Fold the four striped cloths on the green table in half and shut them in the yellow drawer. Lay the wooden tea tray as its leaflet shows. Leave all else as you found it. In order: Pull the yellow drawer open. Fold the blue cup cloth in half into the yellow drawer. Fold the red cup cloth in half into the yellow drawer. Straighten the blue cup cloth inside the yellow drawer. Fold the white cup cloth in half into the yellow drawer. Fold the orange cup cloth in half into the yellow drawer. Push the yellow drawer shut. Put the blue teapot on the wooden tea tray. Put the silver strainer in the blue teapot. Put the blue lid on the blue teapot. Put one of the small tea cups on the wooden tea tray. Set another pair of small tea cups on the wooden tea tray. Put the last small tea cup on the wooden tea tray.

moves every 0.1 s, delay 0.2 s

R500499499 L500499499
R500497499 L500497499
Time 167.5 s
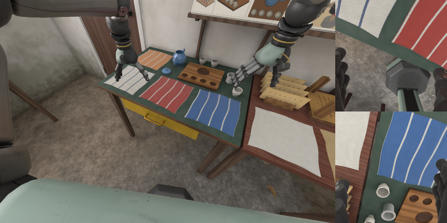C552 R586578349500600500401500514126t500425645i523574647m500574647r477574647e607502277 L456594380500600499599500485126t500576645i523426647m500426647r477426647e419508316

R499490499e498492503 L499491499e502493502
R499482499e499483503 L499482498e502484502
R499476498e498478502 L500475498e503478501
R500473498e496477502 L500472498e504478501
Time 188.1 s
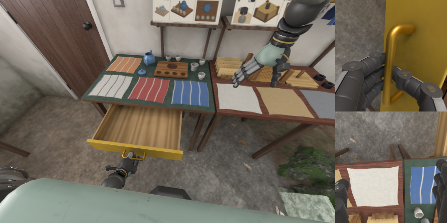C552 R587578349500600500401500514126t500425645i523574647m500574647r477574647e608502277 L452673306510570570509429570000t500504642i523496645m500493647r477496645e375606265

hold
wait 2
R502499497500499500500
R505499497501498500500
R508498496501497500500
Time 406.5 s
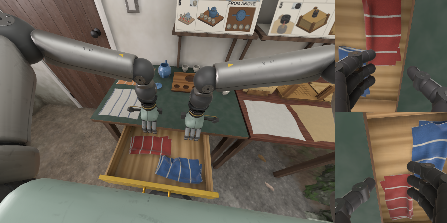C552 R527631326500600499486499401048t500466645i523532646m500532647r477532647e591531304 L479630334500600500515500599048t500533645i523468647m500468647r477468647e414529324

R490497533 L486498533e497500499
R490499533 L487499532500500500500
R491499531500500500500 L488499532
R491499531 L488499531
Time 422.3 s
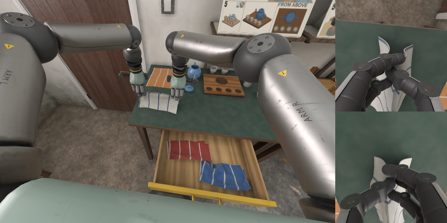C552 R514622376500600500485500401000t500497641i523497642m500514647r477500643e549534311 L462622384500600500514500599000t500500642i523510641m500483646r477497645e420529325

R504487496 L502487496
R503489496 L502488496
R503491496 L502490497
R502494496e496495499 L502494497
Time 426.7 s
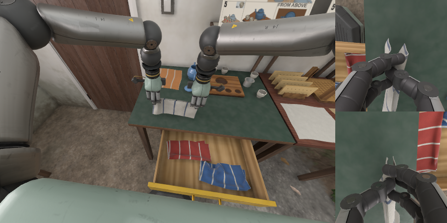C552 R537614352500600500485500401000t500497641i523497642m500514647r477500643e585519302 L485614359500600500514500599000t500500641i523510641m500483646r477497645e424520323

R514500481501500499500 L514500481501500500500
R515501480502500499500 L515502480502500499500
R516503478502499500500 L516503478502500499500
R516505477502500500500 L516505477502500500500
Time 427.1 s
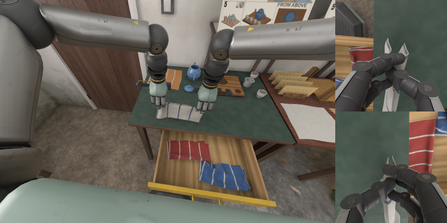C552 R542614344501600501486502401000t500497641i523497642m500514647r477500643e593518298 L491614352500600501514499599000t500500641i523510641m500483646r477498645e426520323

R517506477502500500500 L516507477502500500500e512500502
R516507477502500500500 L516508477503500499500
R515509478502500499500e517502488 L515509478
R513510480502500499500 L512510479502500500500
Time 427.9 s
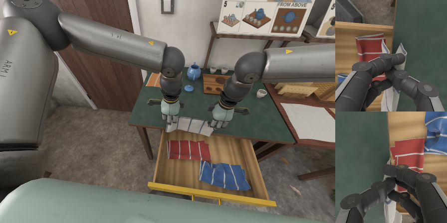C552 R555621327502600508486508401000t500497641i523497642m500514647r477500643e611520287 L503621335501600508514492599000t500500641i523510641m500483646r477498644e434522325

R501515495505500499500 L500515495505500499500
R500518496506500499500e503516504 L499519497506500499500
R499521497506500499500 L498523498507500499500
R499524497507500499500 L498525497507500499500
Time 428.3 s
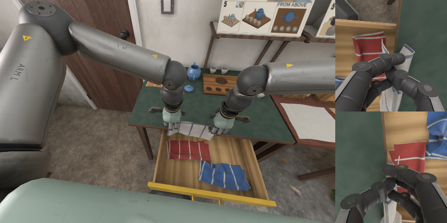C552 R556628324502599514486514402000t500497641i523497642m500514647r477500643e614524286 L504628332502599514514486598000t500500641i523510641m500483646r477498644e436525327

R499525497507500499500 L499525497506500499500
R499524497507500499500 L498524497507500499500
R499523496507500499500 L498523496507500499500
R499522495506500499500 L498522495506500499500
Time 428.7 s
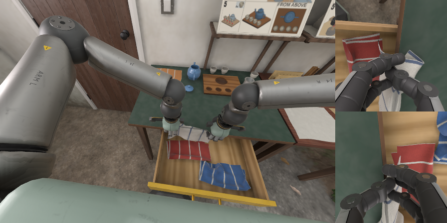C552 R556638324504597523487524404000t500497641i523497642m500514647r477500643e614532288 L504639331503597524514476596000t500500641i523510641m500483646r477498644e440531328

R499521494506500499500 L498521494505500499500
R499519493505500500500e497513505 L498520492505500500500
R499518490503500500500e498514504 L498519490503500500500t500488493
R498517489e501520502 L498517488
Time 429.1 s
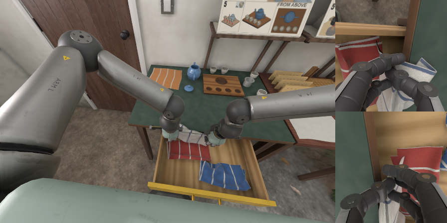C552 R556648322505595532487532406000t500497641i523497642m500514647r477500643e614540291 L504649329505595532514468594000t500500641i523510641m500483646r477498644e444538330

R498516487 L497516487
R498515487 L497515486
R498514486e503520499 L497513485
R498513485e505524496 L497512485
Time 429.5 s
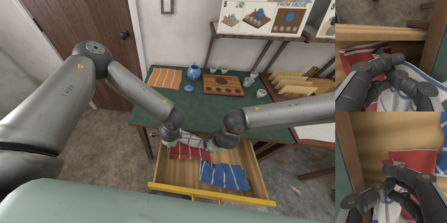C552 R555656317505594534487534407000t500497641i523497642m500514647r477500643e613547292 L503656325505594534514466593000t500500641i523510641m500483646r477498644e448545330

R498512485e503520497 L497512485
R498511486 L498511485
R498509485 L497510485
R497507484 L497510486
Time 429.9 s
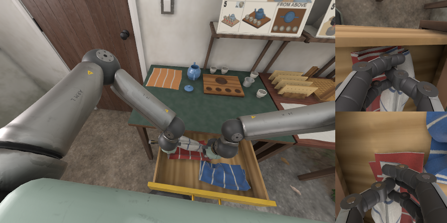C552 R554662312505594534487534407000t500497641i523497642m500514647r477500643e614555292 L502662318505594534514466593000t500500641i523510641m500483646r477498644e451550330

R497505485 L497509486
R498505485e501514497 L497509486
R498504485e503517495 L497508486
R498504485e501514496 L498507486
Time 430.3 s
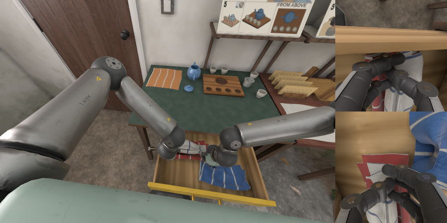C552 R553665305505594534487534407000t500497641i523497642m500514647r477500643e613559292 L501667312505594533514466593000t500500641i523510641m500483646r477498644e455555330

R498503486e499508500 L497505487
R497502486 L497503487
R497502487 L498502487
R498501488 L498501488e512499497
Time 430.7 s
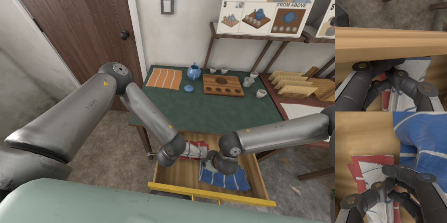C552 R553667300505594534487534407000t500497641i523497642m500514647r477500643e614565291 L500670307505594533514466593000t500500641i523510641m500483646r477498644e458558329

R499500492 L498500492
hold
hold
hold
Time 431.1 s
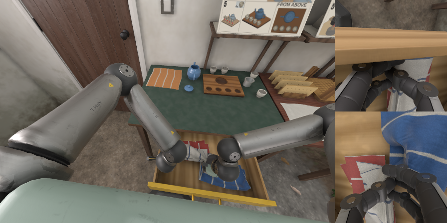C552 R552668296505594534487534407000t500497641i523497642m500514647r477500643e612567292 L500670303505594534514466593000t500499641i523510641m500482646r477498644e463559328

hold
R499495502 L499495502
R499491505 L499490504
R499488507 L499487506
R500487507 L499485507
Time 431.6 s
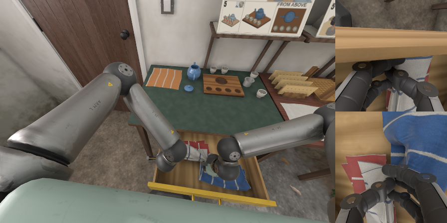C552 R552666296505594534487534407000t500497641i523497642m500514647r477500643e612567293 L500669304505594533514466593000t500499641i523510641m500482646r477498644e462558328

R500486508501501500500 L500484507
R500485510 L500484508
R500485511500500500500 L500484510
R501485512 L501483512
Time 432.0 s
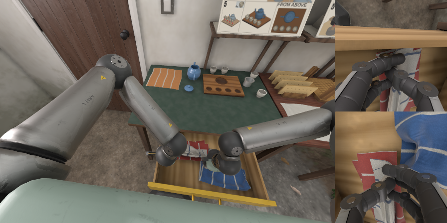C552 R552661300505594534486535407000t500497641i523497642m500514647r477500643e612562293 L500662307505594533514466593000t500499641i523510641m500482646r477498644e460553329

R501484513 L501483512
R501484513 L501483514
R501485514 L501485514
R501486514 L501485515
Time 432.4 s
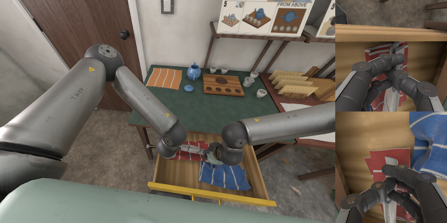C552 R553654306505594534486534407000t500497641i523497642m500514647r477500643e614556292 L501655312505594533514466593000t500499641i523510641m500482646r477498644e455546329

R502487515e503486497 L501486515e489486500
R502488515 L501487516
R501489514 L501489515
R501490514 L501489515
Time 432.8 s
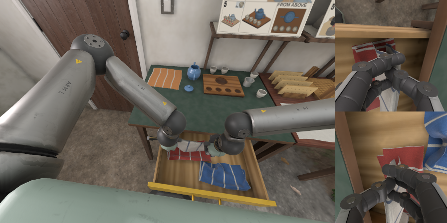C552 R554649312505594534486534407000t500497641i523497642m500514647r477500643e616551290 L502650319505594533514466593000t500499641i523510641m500482646r477498644e450541330

R502491513 L501491514
R502492513 L501492514
R501493512 L501493512
R501494510 L500494510
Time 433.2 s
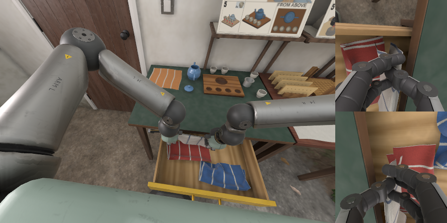C552 R555645319505594534486534407000t500497641i523497642m500514647r477500643e617547289 L503646326505594533514466593000t500499641i523510641m500482646r477498644e446537329

L500496506
hold
R499499499
hold
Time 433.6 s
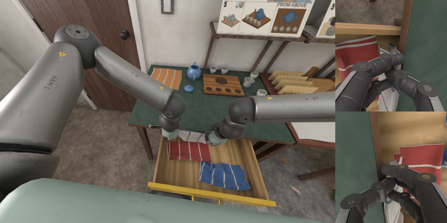C552 R555644322505594534486534407000t500497641i523497642m500514647r477500643e617546288 L504644330505594533514466593000t500499641i523510641m500482646r477498644e444536329

hold
hold
hold
hold
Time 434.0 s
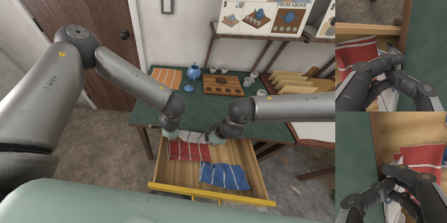C552 R555644322505594534486534407000t500497641i523497642m500514647r477500643e617546289 L503644330505594534514466593000t500499641i523510641m500482646r477498644e444536329

hold
hold
hold
hold
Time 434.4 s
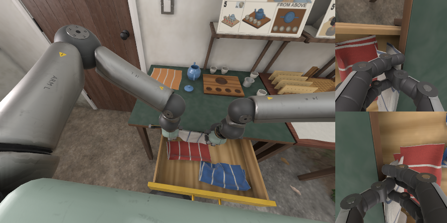C552 R555644322505594534486534407000t500497641i523497642m500514647r477500643e617546289 L503644330505594534514466593000t500499641i523510641m500482646r477498644e444536329

hold
hold
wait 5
R499503499501500500500 L499503499502499499500
R499507498502500499500 L499507498
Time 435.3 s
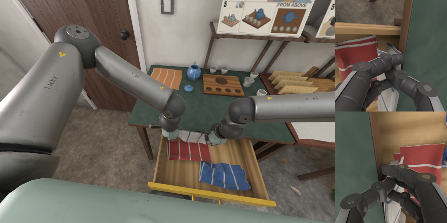C552 R555644322505594534486534407000t500497641i523497642m500514647r477500643e617546289 L503644330505594534514466593000t500499641i523510641m500482646r477498644e444536329

R499509498503500499500 L499509497502500500500
R499508497 L499508497503500500500
R499507494501500500500 L498508495
R499506493 L498507492
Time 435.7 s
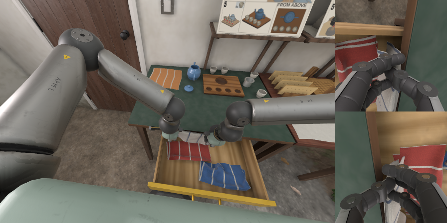C552 R555646322506593536487537408000t500497641i523497642m500514647r477500643e617548289 L503646329505593536513464592000t500499641i523510641m500482646r477498644e445538330

R498506491 L498506489r500506497
R498506489 L498506488
R498506487 L498506487
R498505487 L497505487t500488493e506504500
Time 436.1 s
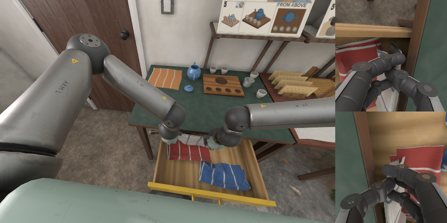C552 R555650320505593537487538408000t500497641i523497642m500514647r477500643e616551290 L503650327505593537513462592000t500499641i523510641m500482646r477498644e448541330

R498505486 L497505487r500505498e506504500
R497505486 L497506486m500512496e509503499
R497505486 L497506485e509505499
R498505486 L498506486
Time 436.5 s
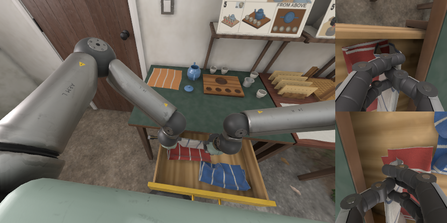C552 R554653314505593537487538408000t500497641i523497642m500514647r477500643e616554290 L502653321505593537513462592000t500499641i523510641m500482646r477498644e451543330

R498506486 L498506486
R498507486e495505503 L497507486
R497507486e495506504 L497508486
R497507487e494508503 L498509486
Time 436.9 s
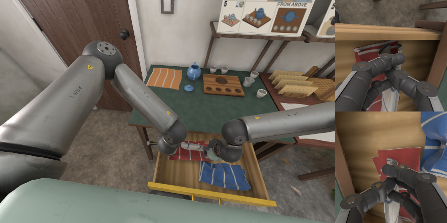C552 R553655309506593537487538408000t500497641i523497642m500514647r477500643e614556292 L502655315505593537513462592000t500499641i523510641m500482646r477498644e456545329

R498508487e496510502 L498509487
R498508487e496509502 L498509487
R498509488e496509502 L497509488
R498509489 L497509488
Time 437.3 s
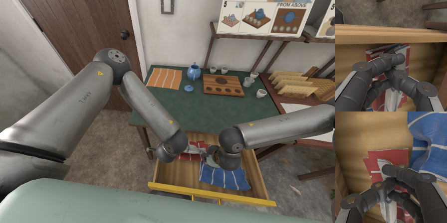C552 R552659303506593537487537408000t500497641i523497642m500514647r477500643e612559294 L501659310505593537513462592000t500499641i523510641m500482646r477499644e460549328

R498508489 L497509489
R498507489 L498509490
R498507488 L499509490
R498507490 L498509491
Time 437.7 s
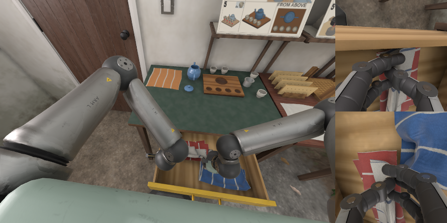C552 R552663299506593537487538408000t500497641i523497642m500514647r477500643e610564295 L500664305505593537513462592000t500499641i523510641m500482646r477499644e464554327

R498506490 L498508491
R498505490 L498507491
R498505490 L498506492
R498504490 L498506491
